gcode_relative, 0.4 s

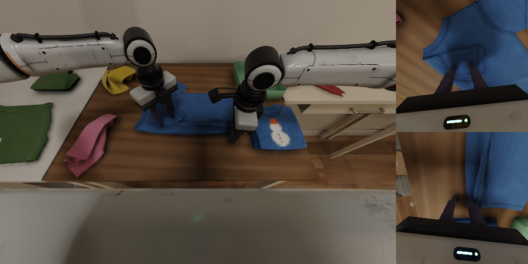R 379 -122 15, 3 -1 -100, 99 -12 3, 35. L 448 123 17, 1 -2 -100, 72 -70 2, 44. Base. Head 0 58. Camera 138 0 424, 53 0 -85, 0 -100 0

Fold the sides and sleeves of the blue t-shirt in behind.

T1 G91 G1 X0.0 Y0.0 Z0.0 A0.0 B0.0 C0.0 S35.7
T2 G91 G1 X1.1 Y-1.9 Z22.0 A-0.3 B-0.3 C-0.6 S34.4
